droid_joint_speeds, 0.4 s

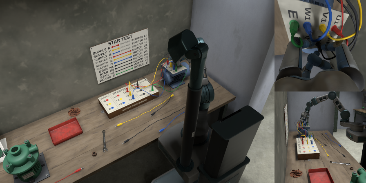R joints 47 -28 30 90 8 36 10, 667 -331 943, 35 -24 -91, 75 -51 42, 0, tips 0 -34 157, 17 0 153, 0 -24 98, -16 0 153. Torso joints 571. Base. Camera -532 624 2006, 67 -32 -67, -49 -87 -7

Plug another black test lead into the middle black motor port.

[-0.01, 0.01, -0.03, -0.02, 0.01, 0.07, 0.03, 1.00, 0.000, 0.000, 0.000, 0.010, 0.000, 0.011, 0.000, 0.000, 0.000, -0.008, 0.000, 0.006, 0.000, 0.000, 0.000, 0.000]
